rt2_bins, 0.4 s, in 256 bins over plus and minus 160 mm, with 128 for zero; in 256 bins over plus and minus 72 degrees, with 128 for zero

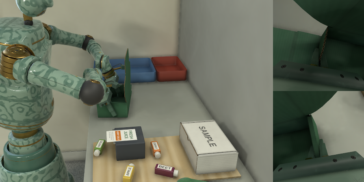R 456 -82 28, 43 -7 -90, -16 -99 0, 9. L 499 135 21, 42 -7 -90, -17 -99 0, 2. Base. Camera 438 -1324 714, 9 90 -42, 99 -11 -1

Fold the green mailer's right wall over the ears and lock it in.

0 129 128 119 128 127 128 236 128 128 128 128 128 128 255 128 128 128
